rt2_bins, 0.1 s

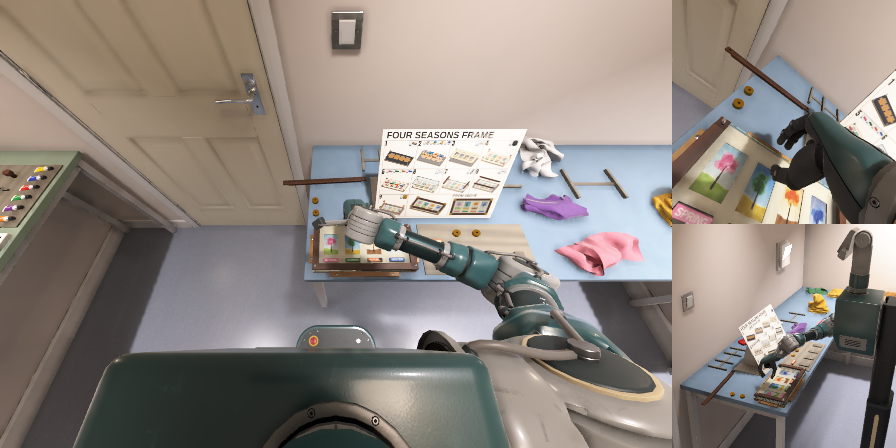R 455 -44 860, 1 1 -100, 100 2 1, 32, tips 15 24 124, 23 70 125, 6 70 125, -10 40 66, -21 39 59. Base. Head 0 62. Camera 117 -3 1494, 47 0 -88, 0 -100 0

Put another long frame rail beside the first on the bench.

0 110 121 128 127 127 127 171 128 128 128 128 128 128 128 128 128 128 128 128 128 128 128 128 128 128 128 128
